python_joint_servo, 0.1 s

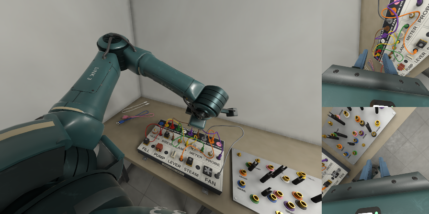R joints 115 61 -112 139 -97 83 -79, 350 -229 187, 24 -10 -97, -40 -92 -1, 22. L joints 119 35 -114 125 -110 89 15, 459 173 245, 56 31 -76, -76 -17 -63, 44. Torso joints 443. Base. Head 40 34. Camera 97 57 539, 63 53 -56, 64 -76 0
right.servo_j([2.002, 1.060, -1.952, 2.426, -1.696, 1.456, -1.380])
right.gripper.move(0.022)
left.servo_j([2.083, 0.607, -1.982, 2.181, -1.919, 1.561, 0.264])
left.gripper.move(0.044)
torso.move(0.443)
base.move(0.000, 0.000, 0.000)
head.move(0.700, 0.600)

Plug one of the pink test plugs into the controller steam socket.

right.servo_j([2.000, 1.059, -1.954, 2.426, -1.699, 1.455, -1.379])
left.servo_j([2.058, 0.718, -2.000, 2.153, -1.960, 1.591, 0.464])
